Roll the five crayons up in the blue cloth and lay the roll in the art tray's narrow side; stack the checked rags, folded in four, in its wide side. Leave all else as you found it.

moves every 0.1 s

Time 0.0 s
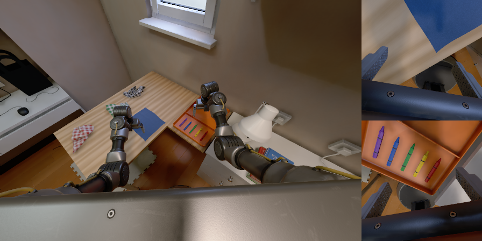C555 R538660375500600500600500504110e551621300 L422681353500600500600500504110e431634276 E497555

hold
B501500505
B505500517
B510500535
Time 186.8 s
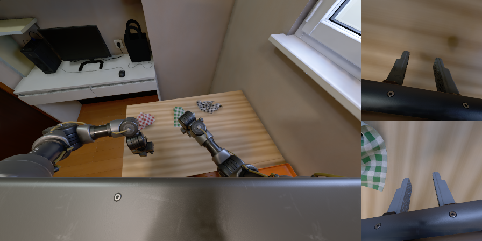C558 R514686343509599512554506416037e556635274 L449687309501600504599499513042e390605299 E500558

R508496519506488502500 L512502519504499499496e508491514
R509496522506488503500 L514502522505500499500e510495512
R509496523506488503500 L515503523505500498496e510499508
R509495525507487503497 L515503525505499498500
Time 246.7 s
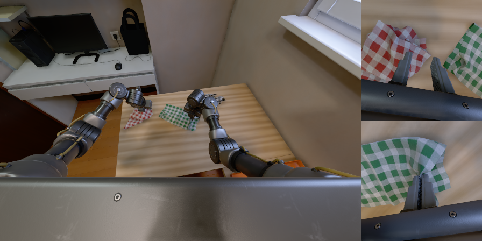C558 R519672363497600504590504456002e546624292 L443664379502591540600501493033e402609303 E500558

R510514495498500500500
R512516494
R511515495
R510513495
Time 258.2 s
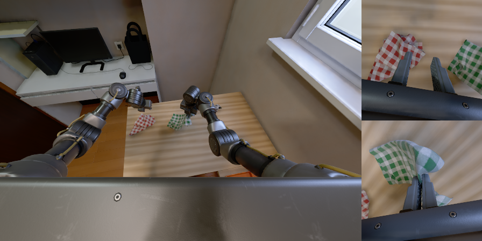C558 R514672369497600504590505456004e545618299 L443664379502591540600501493033e402610303 E500558

hold
Re498506492
hold
Re497505493
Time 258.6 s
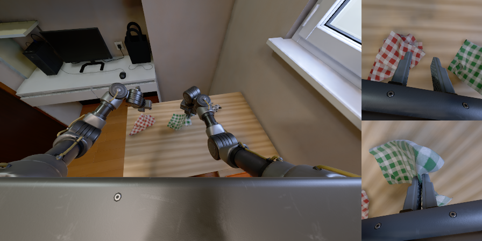C558 R514672369497600504590505456004e544621296 L443664379502592540600501493033e402610303 E500558

hold
R500499499501500500500
R501496499504499500500
R502493497507498501500
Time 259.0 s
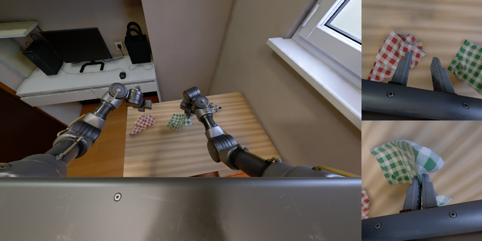C558 R514672369497600505590505456004e545622294 L443664379502591540600501493033e402610303 E500558

R504488495509497502500
R505484492510497503500
R507480491511497504500
R508478489512496503500
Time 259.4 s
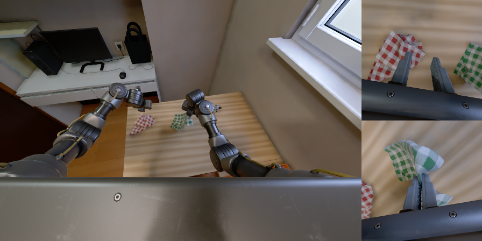C558 R516665366493598520591515462004e547628285 L443664379502591540600501493033e402610303 E500558

R510476488513496503500e512517472
R510476488512496503500e512515473
R511477487512496503500e510513474
R512478488512496502500
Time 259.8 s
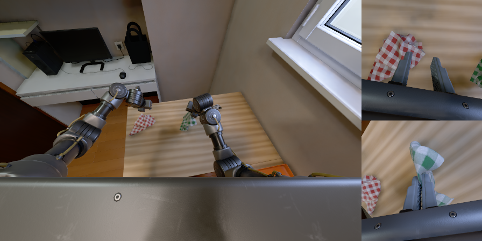C558 R520656361487592536592525470004e552635274 L443664379502591540600500493033e402610303 E500558

R516480490511496499500
R522481491509496496500
R529481491508496495500
R535480491509496495500
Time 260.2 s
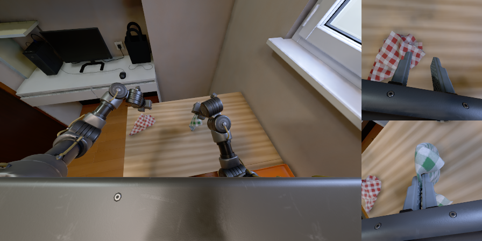C558 R528647357488587548595525479004e557638267 L443664379502591540600500493033e402609303 E500558

R539481491509496495500
R540483491509496494500
R539487492509496495500
R538492492507497494500
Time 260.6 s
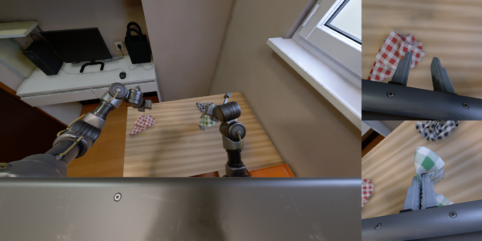C558 R544640354490581558597520488004e558640258 L443664379502591540600501493033e402610303 E500558

R537496491504498493500
R538498491501498491500
R538499490499498491500
R538499491499499491500
